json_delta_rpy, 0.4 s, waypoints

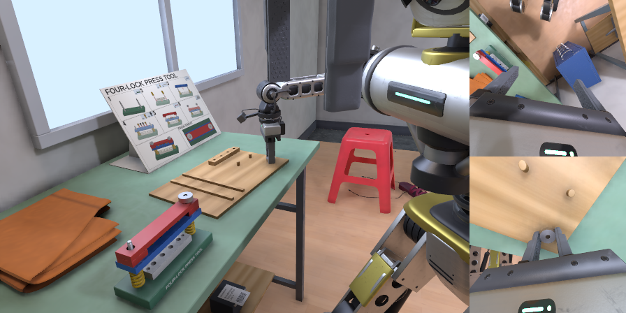R 189 -489 24, 0 0 -100, -14 -99 0, 29. L 361 180 382, 0 0 -100, 0 100 0, 110. Base. Camera 462 421 424, -16 -91 -38, -98 20 -7

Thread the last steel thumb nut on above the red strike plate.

{"right": {"position": {"x": 10.0, "y": 11.9, "z": 18.6}, "rotation": {"roll": 0.0, "pitch": 0.0, "yaw": 5.9}, "grip": 0.00}, "left": {"position": {"x": -0.2, "y": 0.4, "z": -0.5}}, "base": {"forward": -0.1, "left": 0.1, "turn_left": 0.0}}
